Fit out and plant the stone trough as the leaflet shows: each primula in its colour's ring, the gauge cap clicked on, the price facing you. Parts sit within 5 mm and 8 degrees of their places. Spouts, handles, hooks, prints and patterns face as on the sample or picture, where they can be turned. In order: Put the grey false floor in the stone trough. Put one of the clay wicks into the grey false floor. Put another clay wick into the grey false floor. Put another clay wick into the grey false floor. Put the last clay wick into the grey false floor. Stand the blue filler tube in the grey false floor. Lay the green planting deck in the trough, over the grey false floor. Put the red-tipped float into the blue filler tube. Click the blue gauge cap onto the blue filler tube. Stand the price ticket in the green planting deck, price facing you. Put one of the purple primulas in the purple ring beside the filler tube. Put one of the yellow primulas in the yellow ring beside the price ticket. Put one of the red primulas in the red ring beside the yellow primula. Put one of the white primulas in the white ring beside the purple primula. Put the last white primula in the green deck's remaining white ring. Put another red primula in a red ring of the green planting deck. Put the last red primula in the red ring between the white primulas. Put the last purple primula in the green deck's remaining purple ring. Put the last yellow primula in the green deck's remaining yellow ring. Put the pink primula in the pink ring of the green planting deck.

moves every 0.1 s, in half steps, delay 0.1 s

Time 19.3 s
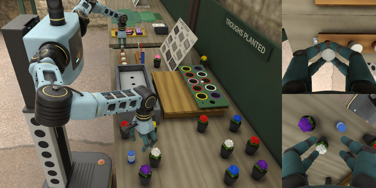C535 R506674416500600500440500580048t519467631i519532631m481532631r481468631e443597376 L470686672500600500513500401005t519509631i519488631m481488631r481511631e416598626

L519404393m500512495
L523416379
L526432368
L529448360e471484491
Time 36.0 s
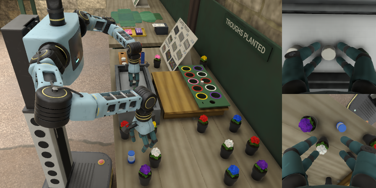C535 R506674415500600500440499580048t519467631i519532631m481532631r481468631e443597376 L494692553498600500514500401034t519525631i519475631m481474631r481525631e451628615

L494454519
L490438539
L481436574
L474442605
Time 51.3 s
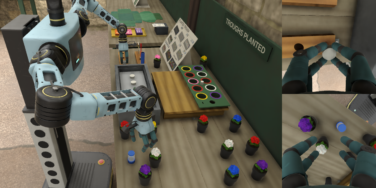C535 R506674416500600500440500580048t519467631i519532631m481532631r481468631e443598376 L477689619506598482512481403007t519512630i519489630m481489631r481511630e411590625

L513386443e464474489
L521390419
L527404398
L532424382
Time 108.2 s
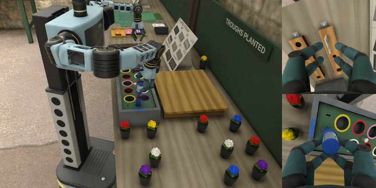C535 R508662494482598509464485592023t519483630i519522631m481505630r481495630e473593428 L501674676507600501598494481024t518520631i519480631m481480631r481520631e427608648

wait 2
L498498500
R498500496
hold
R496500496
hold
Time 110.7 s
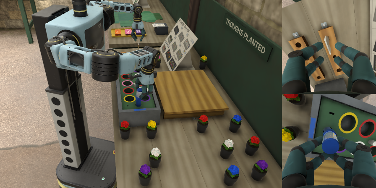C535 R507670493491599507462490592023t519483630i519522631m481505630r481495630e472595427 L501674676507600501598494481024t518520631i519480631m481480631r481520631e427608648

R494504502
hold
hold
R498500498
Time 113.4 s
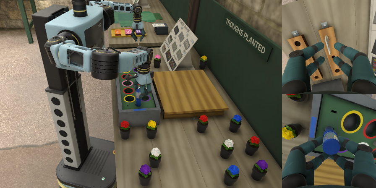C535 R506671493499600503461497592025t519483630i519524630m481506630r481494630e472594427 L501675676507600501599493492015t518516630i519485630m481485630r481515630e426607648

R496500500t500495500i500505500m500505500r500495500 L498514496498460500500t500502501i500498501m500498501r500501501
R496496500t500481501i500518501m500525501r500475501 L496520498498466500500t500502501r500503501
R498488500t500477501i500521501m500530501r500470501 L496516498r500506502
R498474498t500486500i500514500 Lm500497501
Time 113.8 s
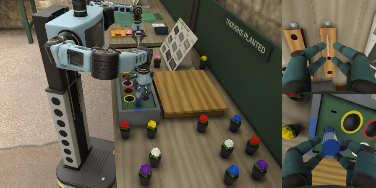C535 R506671493499600503461497592055t519466631i519538631m481525632r481475632e472593427 L501677676507600501599493511016t518517631i519484631m481485631r481515631e427609648

R498450498t500495500i500503500m500514499r500486499
R498426492500498498500i500496500
R499418466500488500500i500496500
R499426432500476502500m500501500r500499500
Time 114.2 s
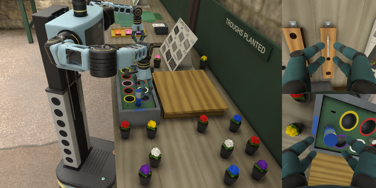C535 R507661492500600503460498592063t519461631i519540631m481539631r481461631e470589425 L501678676507600501599493513017t518517631i519483631m481484631r481517631e427609648

R500450400500464504500
R501474380500456504500
R501496368498450504500e430508447
R501510364498450504500
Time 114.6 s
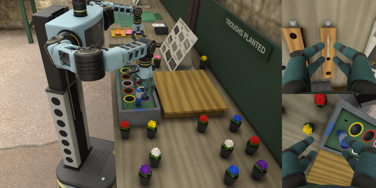C535 R507655475497600503441496581062t519461631i519539631m481539631r481461631e459589416 L501678676507600501599493513017t518517631i519483631m481484631r481517631e427609648

R501516364498448504500 L498500500
R501522364500448506500
R501524364500448506500
R501526362500450506500
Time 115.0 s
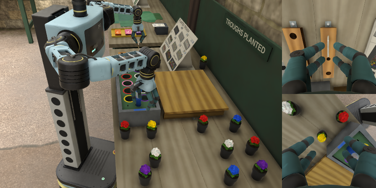C535 R508657453494600502421494560062t519461631i519539631m481539631r481461631e448593409 L501678676507600501599493512017t518517631i519483631m481484631r481517631e427609648

R501526362500450504500
R501526362500450504500
R501528362500450504500
R501530362500448506500
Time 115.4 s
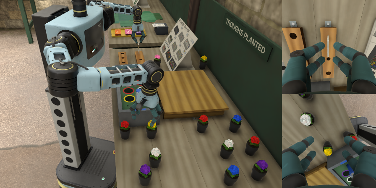C535 R508661431491600501407491536062t519461631i519539631m481539631r481461631e441597406 L501678676507600501599493512017t518517631i519483631m481484631r481517631e427609648

R501532362500448506500e488512496
R501534364502450506500e496510498
R501540368502452504500e504512500
R501546378502456504500e514510505
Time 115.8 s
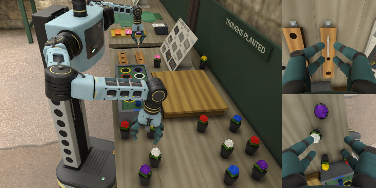C535 R509667410488599500401488509062t519461631i519539631m481539631r481461631e441599406 L501678676507600501599493512017t518517631i519483631m481484631r481517631e427608648

R500548406500464502500e516512505
R500540436500476502500e516514505
R499526464
R499516484498494500500
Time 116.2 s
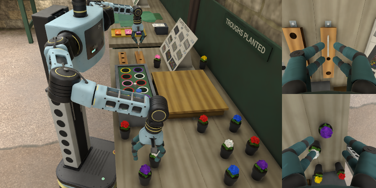C535 R509673398486599499401486493062t519461631i519539631m481539631r481461631e443601406 L501678676507600501599493512017t518517631i519483631m481484631r481517631e427609648

R498506494
R498502498
hold
hold
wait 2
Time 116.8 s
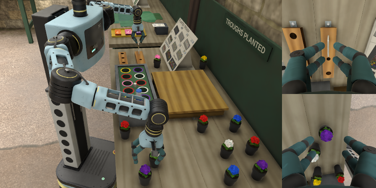C535 R509674397486599498401486492062t519461631i519539631m481539631r481461631e443601406 L501678676507600501599493512017t518517631i519483631m481484631r481517631e427609648

L498500498
L498500496
hold
L496498498
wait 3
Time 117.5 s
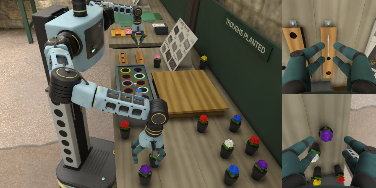C535 R509674397486599498401486492062t519461631i519539631m481539631r481461631e443601406 L500678675507600501599493512017t518517631i519483631m481484631r481517631e426609648

L498514502500498500500
L500528502
L500538502
L500536502
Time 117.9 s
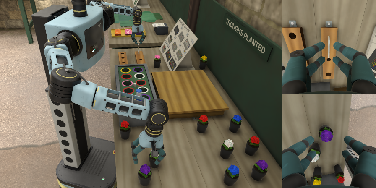C535 R509674397486599498401486492062t519461631i519539631m481539631r481461631e443601406 L501681676507600501599493513017t518517631i519483631m481484631r481517631e427609648

L498526502502500502500
hold
hold
L498500500500500500500
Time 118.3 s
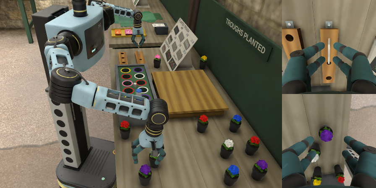C535 R509674397486599498401486492062t519461631i519539631m481539631r481461631e443601406 L501685676506600502599494513017t518517631i519483631m481484631r481517631e428609648

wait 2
L498500500t500495500i500504500m500505500r500495500
hold
Lt500495500i500504500m500505500r500495500
Lt500495500i500504500m500505500r500495500
Lt500495500i500504500m500505500r500495500
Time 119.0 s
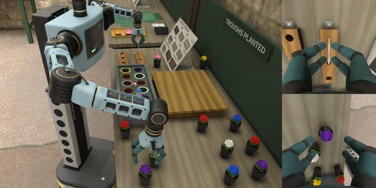C535 R509674397486599498401486492062t519461631i519539631m481539631r481461631e443601406 L501685676506600502599494513008t518511631i519487631m481488631r481512631e429609648

Lt500495500i500504500m500505500r500495500
Lt500495500i500504500m500505500r500495500
Lt500497499i500505499m500505498r500494498
Lt500490494i500517492m500517491r500483491
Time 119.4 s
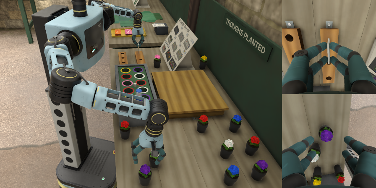C535 R509674397486599498401486492062t519461631i519539631m481539631r481461631e443601406 L501685676506600502599494513001t518507632i519490631m481491632r481508632e429609648

Lt500483489i500527483m500527482r500473482
L498496500t500481488i500529481m500530480r500470480
L498480500e490504496
L496460498t500482490
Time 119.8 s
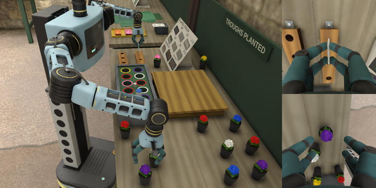C535 R509674397486599498401486492062t519461631i519539631m481539631r481461631e443601406 L501684676506600502599494513000t518506630i519492630m481493631r481507631e428609648

L496430492
L501406480
L508396454e486480495
L517398425e492482498
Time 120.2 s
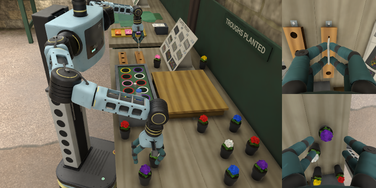C535 R509674397486599498401486492062t519461631i519539631m481539631r481461631e443601406 L501673674506600502599494513000t518506630i519492630m481493631r481507631e426607647

L524414397e500490500
L529432375e510490504
L531452363498500502500e522492511
L531468357e532496513
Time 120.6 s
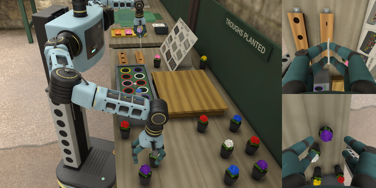C535 R509674397486599498401486492062t519461631i519539631m481539631r481461631e443601406 L505660658506600502599494513000t518506630i519492630m481493631r481507631e426605648

L534480353e549500518
L534488351e561496522
L534492351e581496521
L530494349e591496521
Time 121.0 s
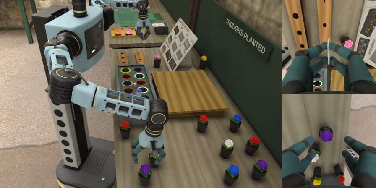C535 R509674397486599498401486492062t519461631i519539631m481539631r481461631e443601406 L511657635505600502599494513000t518506630i519492630m481493631r481507631e435604651

L526492349496500502500e607498518
L522492349e620498513
L516492348e632498505
L510492346498502502500
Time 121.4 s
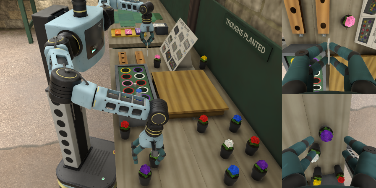C535 R509674397486599498401486492062t519461631i519539631m481539631r481461631e443601406 L516655611504600502599495513000t518506630i519492630m481493631r481507631e453604653

L504494346
L498494346
L492494346
L484492347496500502500
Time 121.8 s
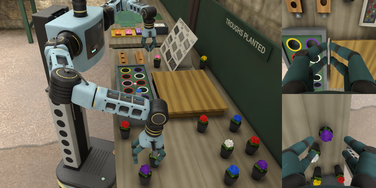C535 R509674397486599498401486492062t519461631i519539631m481539631r481461631e443601406 L517655590504600502599496513000t518506630i519492630m481493631r481507631e471603651

L478492347e649492414
L472492349e642488399
L466494349
L460494350498500502500t500483490m500529480
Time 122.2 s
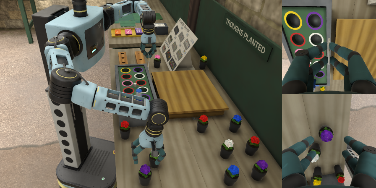C535 R509674397486599498401486492062t519461631i519539631m481539631r481461631e443601406 L514653562503600501599497513000t518506630i519492630m481493631r481507631e501602634

L454492352
L450492354
L445492356
L441494358498500502500
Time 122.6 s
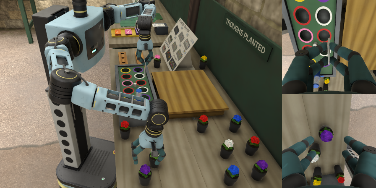C535 R509674397486599498401486492062t519461631i519539631m481539631r481461631e443601406 L508652539502600501599497513000t518506630i519492630m481493631r481507631e517600610

L439496360e538488341
L439498360496500502500
L439502360
L439508362496500502500
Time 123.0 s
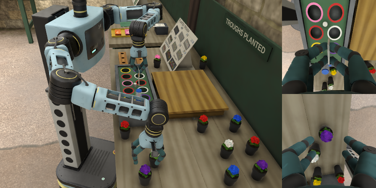C535 R509674396486599498401486492062t519461631i519539631m481539631r481461631e443601406 L499651516502600501599498513000t518506630i519492630m481493631r481507631e522599584

L443522368
L448534382
L459542412
L472542445t500483491r500471480
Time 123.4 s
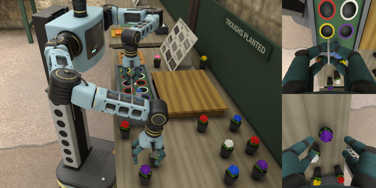C535 R509674396486599498401486492062t519461631i519539631m481539631r481461631e443601406 L491655495501600501599499513000t518506630i519492630m481493631r481507631e519600564

L485532473
hold
hold
hold
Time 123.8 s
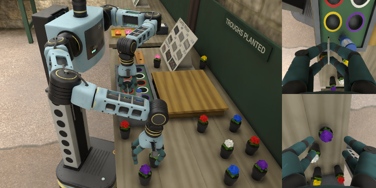C535 R509674396486599498401486492062t519461631i519539631m481539631r481461631e443601406 L488660490501600500599499513000t518506630i519492630m481493631r481507631e518602560

hold
hold
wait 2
L500500506
hold
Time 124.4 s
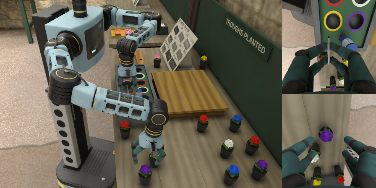C535 R509674396486599498401486492062t519461631i519539631m481539631r481461631e443601406 L488660490501600500599499513000t518506630i519492630m481493631r481507631e518602560

hold
hold
hold
L498506504500504504500
L498516504498508506500
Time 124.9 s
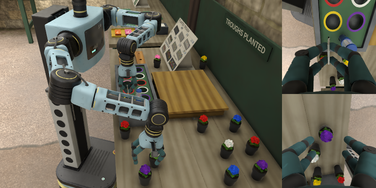C535 R509674396486599498401486492062t519461631i519539631m481539631r481461631e443601406 L488660490500600500599500512000t518506630i519492630m481493631r481507631e518602560

L500524504
L500530504
L498532502
L498532502
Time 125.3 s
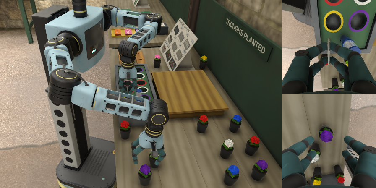C535 R509674396486599498401486492062t519461631i519539631m481539631r481461631e443601406 L488665490498600499600502509000t518506630i519492630m481493631r481507631e518605561

L498532502
L498530502
Lt500484492i500528481
L500510504
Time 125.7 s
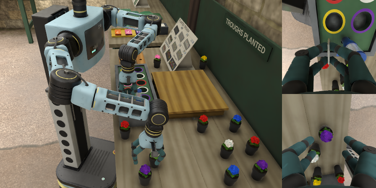C535 R509674396486599498401486492062t519461631i519539631m481539631r481461631e443601406 L488670490498600499600502509000t518506630i519492630m481493631r481507631e518607561

hold
hold
hold
R498514500500496500500 Lt500487494i500522487m500523486r500477486
R498528498500492500500 Lt500496498i500508496m500508496r500492496
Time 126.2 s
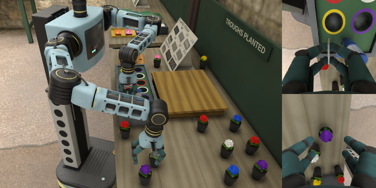C535 R509674396486599498401486492062t519461631i519539631m481539631r481461631e443601406 L488670490498600499600502509000t518506630i519492630m481493631r481507631e518608561

R498540498500490500500 L498498502t500501500i500499500m500499500r500501500
R498538498 Lt500503500i500497500m500497500r500503500
R500528500 Lt500505500i500495500m500495500r500505500
L498496502t500508500i500492500m500493500r500508500
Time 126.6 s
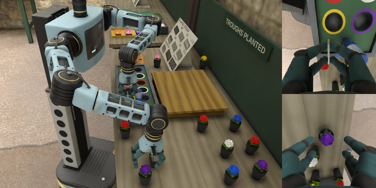C535 R509681396486599498402486488062t519461631i519539631m481539631r481461631e444603407 L488670490498600499600502509003t518509631i519489631m481490631r481510631e518608561

L498488502i500495500r500506500
L500474504
L502452508
L507430518
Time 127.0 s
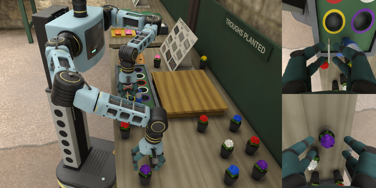C535 R509682396486599498402486487062t519461631i519539631m481539631r481461631e444604407 L488668490498600499600502509016t518516631i519484631m481484631r481516631e518606562

L520424549
L537428579
L550444608
R498496504500500500500 L557458622i500500501
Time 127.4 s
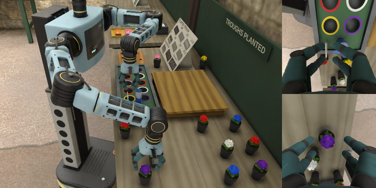C535 R509682395486599498402486487062t519461631i519539631m481539631r481461631e444604407 L492656498498600498600502509016t518516631i519484631m481484631r481516631e521601573

L559470630502500500500
L561478632
L559482634
L557486636
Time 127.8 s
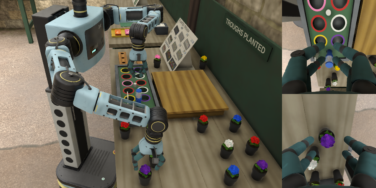C535 R509682396486599498402486487062t519461631i519539631m481539631r481461631e444604407 L502651518498600498600502509016t518516631i519484631m481484631r481516631e521600596

L553486638
L551486640
L547486640502500498500
L545486642
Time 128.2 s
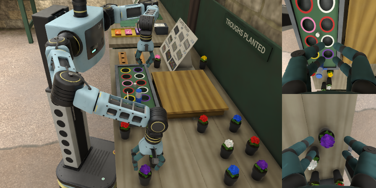C535 R509682396486599498402486487062t519461631i519539631m481539631r481461631e444604407 L511649539498600498600502509016t518516631i519484631m481484631r481516631e513601619

L541486642
L539486642
L535486643
L533486645504500498500
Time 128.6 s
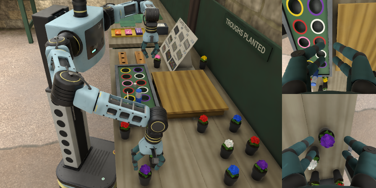C535 R509682396486599498402486487062t519461631i519539631m481539631r481461631e444604407 L518647562499600498600501509016t518516631i519484631m481484631r481516631e497602638

L531488645
L529492645
L527500639
L523510627
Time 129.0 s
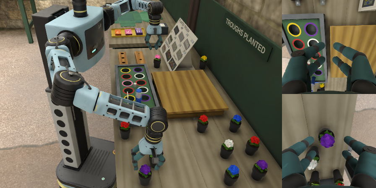C535 R509682396486599498402486487062t519461631i519539631m481539631r481461631e444604407 L524645584499600499600501509016t518516631i519484631m481484631r481516631e479602648

L518520599
L511528566
L505522536
L501514518
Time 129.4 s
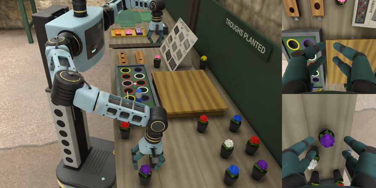C535 R509682396486599498402486487062t519461631i519539631m481539631r481461631e444604407 L527648599499600499600501509016t518516631i519484631m481484631r481516631e471602651

R498500500
hold
hold
hold
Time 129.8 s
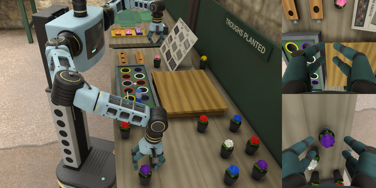C535 R509682396486599498402486487062t519461631i519539631m481539631r481461631e444604407 L527649601500600500600500509016t518516631i519484631m481484631r481516631e470602651

hold
hold
R498498502 L496498498
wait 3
R498528502t500505500i500495500m500495500r500505500 L498500500
R498556502
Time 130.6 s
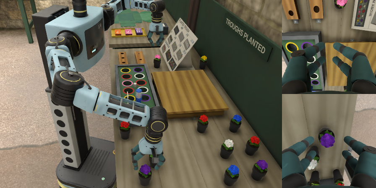C535 R509682396486599498402486487060t519462631i519539631m481538631r481462631e445604407 L527649600500600500600500509016t518516631i519484631m481484631r481516631e470602651

R498578502t500505500i500495500m500495500r500505500
R498580500t500505500i500495500m500495500r500505500
R498566500t500505500i500495500m500495500r500505500
R496546500t500505500i500495500m500495500r500505500
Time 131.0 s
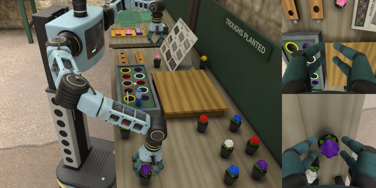C535 R509695396486599498402486487047t519469631i519533631m481532631r481468631e448609408 L527649600500600500600500509016t518516631i519484631m481484631r481516631e470602651

R498526502t500505500i500495500m500495500r500505500
Rt500505500i500495500m500495500r500505500
Rt500505500i500495500m500495500r500505500
R498498500t500499500i500495500m500499500r500505500
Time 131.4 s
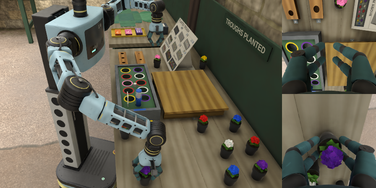C535 R509698396486599498402486487038t519474631i519528631m481528631r481473631e449610409 L527649600500600500600500509016t518516631i519484631m481484631r481516631e470602651

R498482500t500501500i500498500m500498500r500502500
R498462500t500505499i500493498m500492498r500507498
R498430506t500509498i500488497m500487497r500512497
R501404514e480458489
R505386532t500508498r500512497e484450493
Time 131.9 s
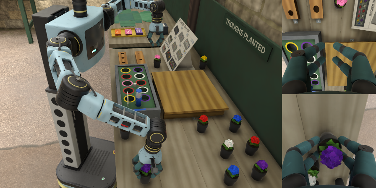C535 R509691397486599498402486487036t519474631i519527631m481527631r481474631e446606407 L527649600500600500600500509016t518516631i519484631m481484631r481516631e470602651

R512382552t500509498i500487497m500487497r500513497e488456496
R517390579e502460502 Le504504502
R522404599t500508498
R528422615
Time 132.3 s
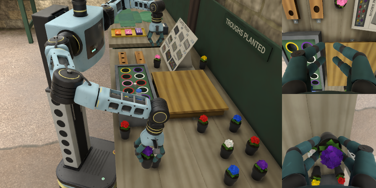C535 R512673405487599498402487487035t519475631i519526631m481526631r481475631e445600407 L527649600500600500600500509016t518516631i519484631m481484631r481516631e470603651

R529436625
R529448633
R525454635
R521458637
